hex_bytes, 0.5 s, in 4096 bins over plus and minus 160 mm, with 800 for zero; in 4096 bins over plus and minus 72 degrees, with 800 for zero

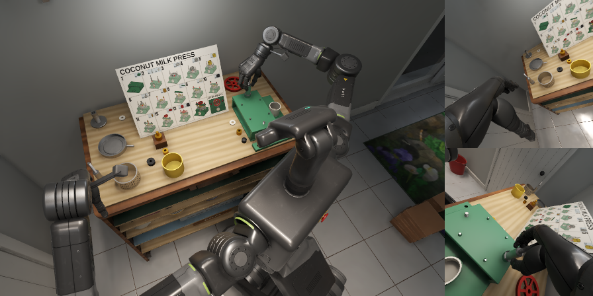R 127 827 881, 0 100 0, -82 0 -57, 23, tips 15 28 125, 24 66 126, 6 66 125, -10 40 66, -21 40 59. L -323 657 285, 0 100 -1, 59 0 -81, 96, tips 15 12 123, 21 -106 124, 4 -106 125, -13 -107 122, -28 -104 102. Base. Camera 977, 1 83 55, 100 -1 0

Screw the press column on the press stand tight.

7F18108017FB80139CC048008008008008008008008008008008008008008008007F27F0809800800800000800800800800800800800800800800800800800800800800800800
